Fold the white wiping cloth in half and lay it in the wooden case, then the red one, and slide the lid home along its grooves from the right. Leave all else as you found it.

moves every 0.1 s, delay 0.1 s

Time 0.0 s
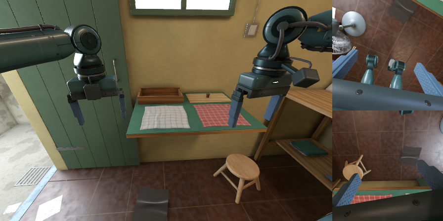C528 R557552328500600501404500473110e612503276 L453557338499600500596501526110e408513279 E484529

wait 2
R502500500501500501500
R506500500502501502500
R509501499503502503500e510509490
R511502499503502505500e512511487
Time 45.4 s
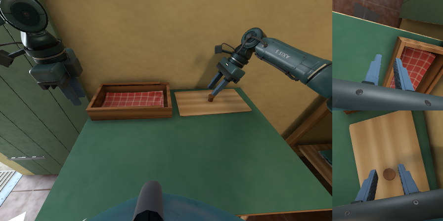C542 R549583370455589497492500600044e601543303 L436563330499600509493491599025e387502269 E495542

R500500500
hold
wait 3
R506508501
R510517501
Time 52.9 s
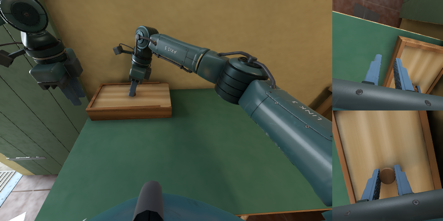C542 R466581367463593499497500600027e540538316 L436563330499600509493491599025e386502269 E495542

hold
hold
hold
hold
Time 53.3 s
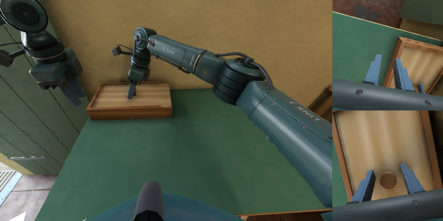C542 R464582367463593499496500600050e538538316 L436563330499600509493491599025e386502269 E495542

R501497500
R506484501
R512469500
R521465495500500499500
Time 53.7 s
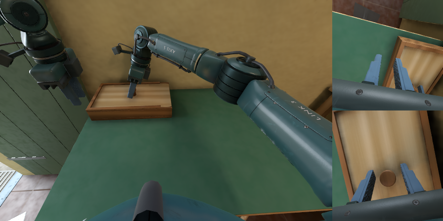C542 R465580367463593498496500600050e539537316 L436563330499600509493491599025e387502269 E495542

R530470490500500498500
R540480483500500496500e546487503
R546488477501500495500
R550494474501500494500
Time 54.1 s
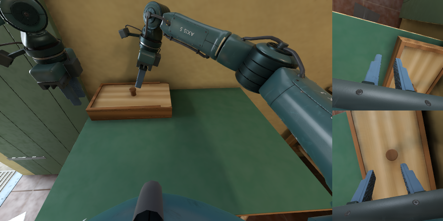C542 R477567362465594499497500600050e554531317 L436563330500600509493491599025e387502269 E495542

R550494474500500494500
R550494474499499493500
R549494474499499493500
R549494474500500494500
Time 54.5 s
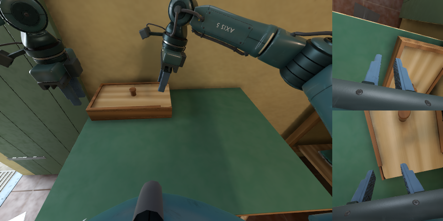C542 R498564351473596500497499600050e576529314 L436563330500600509493491599025e386502269 E495542

R547494475500500494500
R530497484
hold
hold
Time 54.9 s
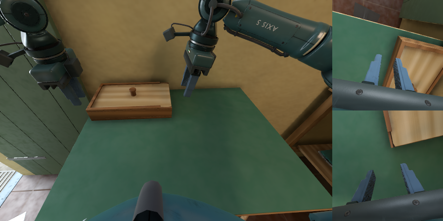C542 R516562341480598500497499600050e591528308 L436563330499600509493491599025e386502269 E495542

R500500500
hold
hold
hold
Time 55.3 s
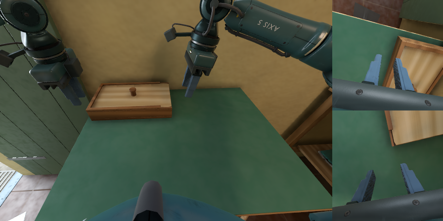C542 R516562341481598499496500600050e591528308 L436563330499600509493491599025e386502269 E495542

hold
hold
hold
hold
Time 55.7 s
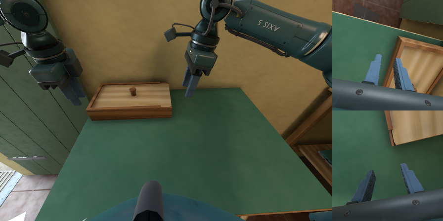C542 R516562341481598499496500600050e591528308 L436563330499600509493491599025e386502269 E495542

hold
hold
hold
hold
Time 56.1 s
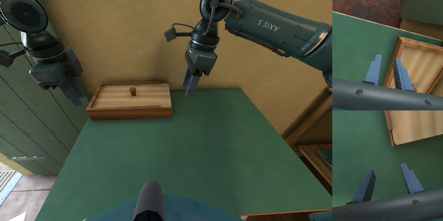C542 R516562341481598499496500600050e591528308 L436563330499600509493491599025e386502269 E495542

done
